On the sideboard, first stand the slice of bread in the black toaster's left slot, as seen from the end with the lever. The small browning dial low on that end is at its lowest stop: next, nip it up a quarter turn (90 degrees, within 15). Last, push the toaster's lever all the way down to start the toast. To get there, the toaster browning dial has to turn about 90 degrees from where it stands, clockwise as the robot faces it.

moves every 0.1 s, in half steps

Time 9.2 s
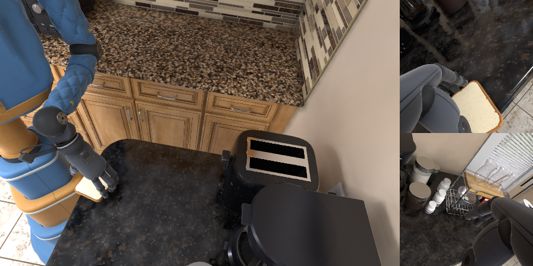C552 R428571287500600500559500419096t517487622i529606623m506607625r482607621e351522260 L433669328482598502410482539096t517513622i529394623m506393625r482393621e419618416

L488498507500480500500e484502492
L486498506501480498500e495502491
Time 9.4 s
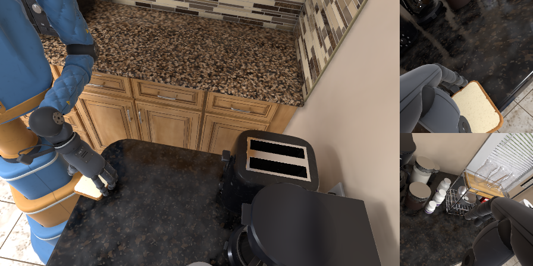C552 R428571287500600500559500419096t517487622i529606623m506607625r482607621e351522260 L432669328482598501407482532096t517513622i529394623m506393625r482393621e417618415

L483498507500482500500e499502493
L483496507500486500500e498502495
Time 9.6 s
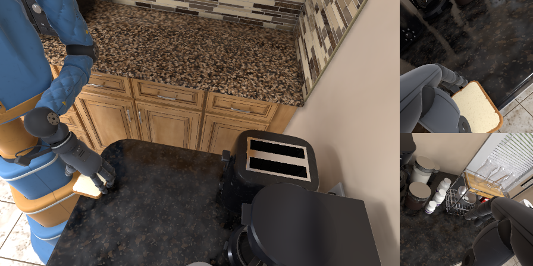C552 R428572287500600500559500419096t517487622i529606623m506607625r482607621e351522260 L430669329482598500405482526096t517513622i529394623m506393625r482393621e417618415

L491486505500492500500e500500496
L499476502
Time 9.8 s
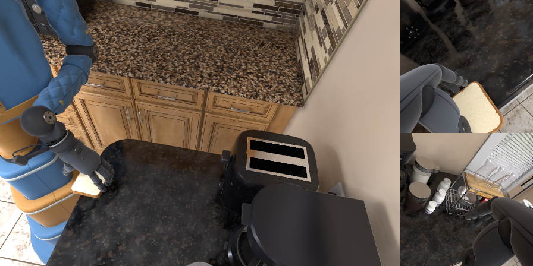C552 R428571287500600500559500419096t517487622i529606623m506607625r482607621e351522260 L430667329482598500404482523096t517513622i529394623m506393625r482393621e417618415

L504468500
L504464500
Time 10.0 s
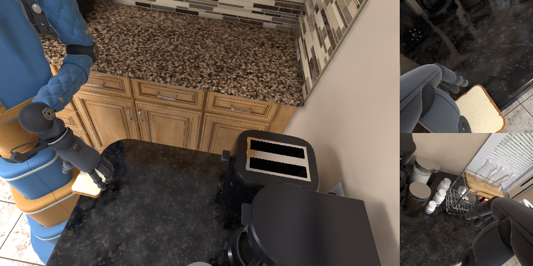C552 R428571287500600500559500419096t517487622i529606623m506607625r482607621e351522260 L430664329482598500404483524096t517513622i529394623m506393625r482393621e417618415

L502476501
hold
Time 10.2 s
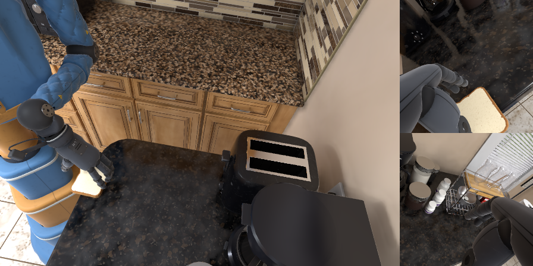C552 R428571287500600500559500419096t517487622i529606623m506607625r482607621e351522260 L431662329482598500404482524096t517513622i529394623m506393625r482393621e417618414

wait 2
Lm500507500r500502500
Lm500533495r502520501
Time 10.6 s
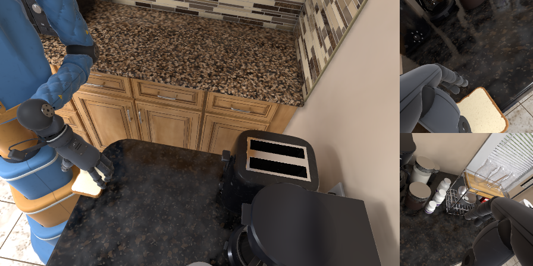C552 R428571287500600500559500419096t517487622i529606623m506607625r482607621e350522260 L431662329482598500404482524096t517513622i529394623m506398625r482395621e417618414

Li500501500m500555474r504551488
Lm500550458r505561459
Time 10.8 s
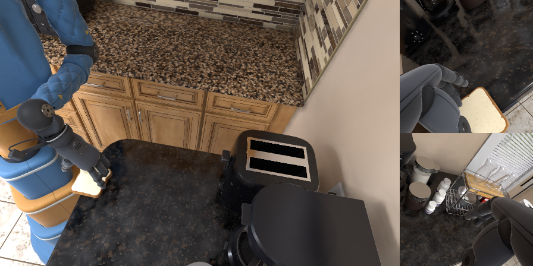C552 R428571287500600500559500419096t517487622i529606623m506607625r482607621e350522260 L431662329482598500404482524078t517513622i529395624m506441608r486434615e417618414

Lm500526462r503541450
Lm500508480
